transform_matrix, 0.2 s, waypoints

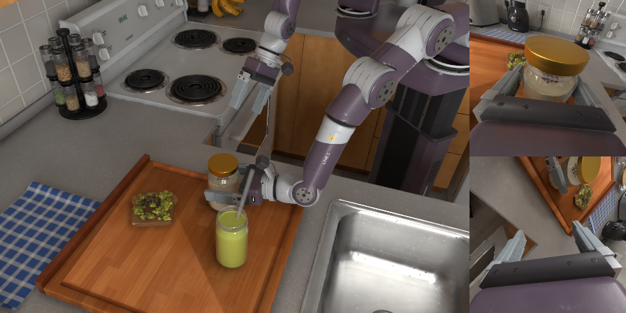R 517 -22 199, 50 19 -84, 80 27 53, 93. L 660 115 95, 73 -66 -16, -67 -74 1, 94. Camera 932 818 791, -32 -70 -63, -91 41 0
right matrix: -0.332 0.799 0.502 0.517 0.943 0.275 0.186 -0.022 0.011 0.535 -0.845 0.199; gripper: 0.093
left matrix: 0.128 -0.672 0.730 0.660 -0.103 -0.741 -0.664 0.115 0.986 0.010 -0.164 0.095; gripper: 0.094

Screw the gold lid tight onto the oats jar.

left matrix: 0.129 -0.672 0.729 0.639 -0.104 -0.740 -0.664 0.135 0.986 0.010 -0.166 0.098
